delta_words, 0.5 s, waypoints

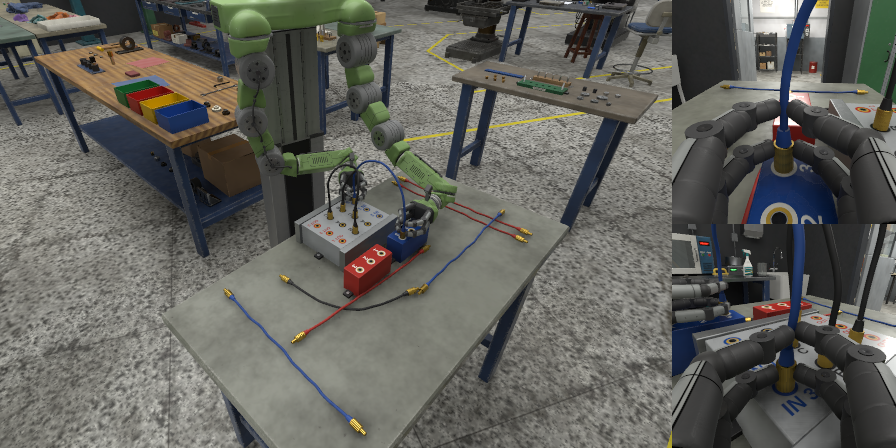R 60 737 1145, 10 1 -100, -99 -7 -10, 0, tips 19 1 141, 18 15 149, -18 14 145, -18 -11 144. L 205 733 950, -65 0 -76, -76 2 65, 2, tips 18 8 146, 18 -10 146, -18 -13 145, -18 13 145. Base. Camera 852, 0 60 80, 100 1 0

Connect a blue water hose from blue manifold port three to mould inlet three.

R left 1 up 2 near 1 tipnear 1t500519485i500451459m500458468r500539470 L right 1 up 1 away 1 tipaway 0 close 2t500470477i500542463m500540468r500459468 B500500500
